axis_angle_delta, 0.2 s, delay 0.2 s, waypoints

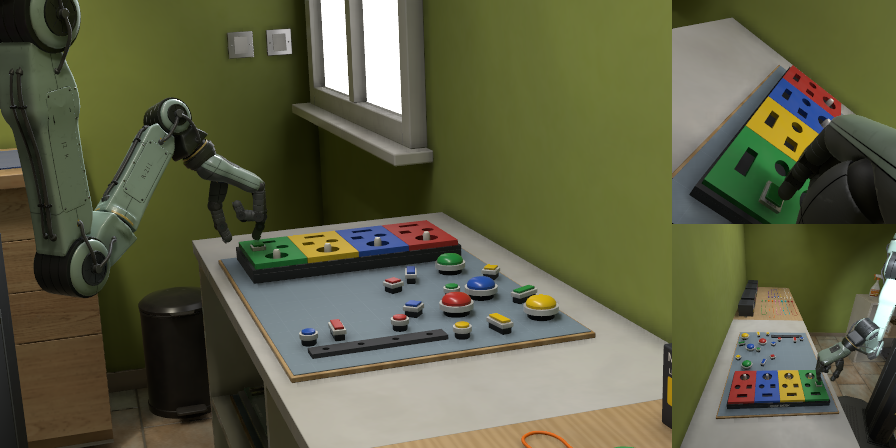R 320 327 89, 0 0 -100, 95 31 0, 21, tips 20 28 148, 20 85 151, 8 52 89, -13 48 79. Base. Camera 678 -1611 572, -9 97 -24, 100 8 -5

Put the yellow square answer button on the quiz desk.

position: 1.4 -0.2 0.9; rotation: -0.45 -0.31 0.84 0.3; gripper: 3.1; thumb: 0.0 -0.8 0.0; index: 0.0 0.7 -0.1; middle: 0.0 0.0 0.0; ring: 0.0 0.0 -0.1
base: 0.0 0.0 0.0
